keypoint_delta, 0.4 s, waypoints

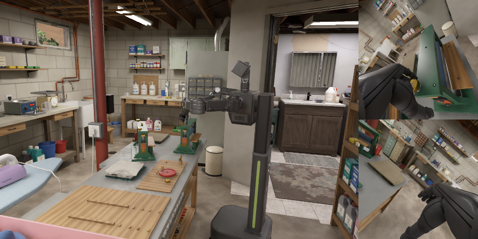R 262 367 2469, -18 98 -5, -97 -17 16, 80, tips 13 -7 104, 17 86 105, 3 85 105, -11 86 102, -23 85 87. L 52 421 1885, 0 100 0, 28 0 -96, 45, tips 13 -2 104, 12 -82 105, 5 -37 62, -8 -33 56, -18 -33 50. Base. Camera 667, 0 20 98, 100 -2 0

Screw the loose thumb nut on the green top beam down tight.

R502499499503501500495500502t500499500m500501500r500500500 L487500476500499505502500496t500500500i500510501m500500499l500500500
